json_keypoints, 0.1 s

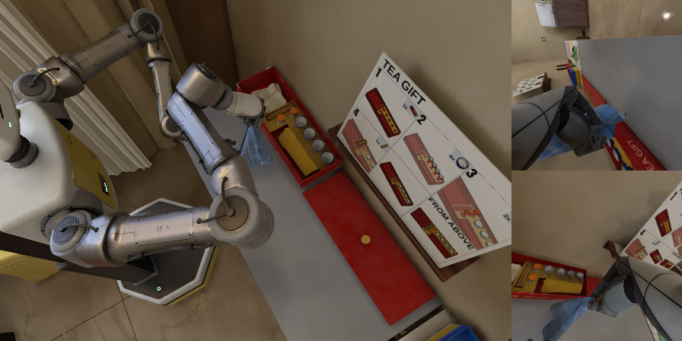R 590 -98 368, 0 0 -100, 89 -46 0, 0, tips 17 41 135, 19 54 135, 7 48 68, -11 47 60. L 535 -39 158, 84 2 -54, 7 99 14, 12, tips 15 -31 134, 16 -71 135, 7 -47 81, -11 -43 72. Base. Camera 405 -563 1169, 14 37 -92, 87 -48 -6
{"right": {"points": [590.1, -97.6, 487.7, 580.9, -93.1, 367.7, 598.7, -102.3, 367.7], "thumb": [16.9, 41.2, 135.3], "index": [19.4, 54.2, 135.4], "middle": [6.8, 48.2, 67.8], "ring": [-10.7, 47.1, 60.1]}, "left": {"points": [434.6, -41.5, 223.4, 536.3, -23.7, 160.2, 534.1, -55.3, 155.9], "thumb": [15.3, -30.5, 134.1], "index": [16.5, -70.6, 135.5], "middle": [6.6, -46.7, 80.6], "ring": [-10.9, -43.3, 71.7]}, "base": [0.0, 0.0, 0.000]}

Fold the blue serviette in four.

{"right": {"points": [590.1, -97.3, 487.8, 580.9, -92.9, 367.8, 598.6, -102.2, 367.8], "thumb": [19.9, 66.2, 126.3], "index": [21.8, 32.9, 125.7], "middle": [6.8, 48.3, 67.8], "ring": [-10.7, 47.2, 60.0]}, "left": {"points": [437.7, -34.5, 223.6, 539.4, -16.6, 160.4, 537.2, -48.3, 156.0], "thumb": [15.4, -31.2, 133.9], "index": [16.3, -70.1, 135.6], "middle": [6.2, -47.0, 79.8], "ring": [-10.9, -43.4, 71.0]}}
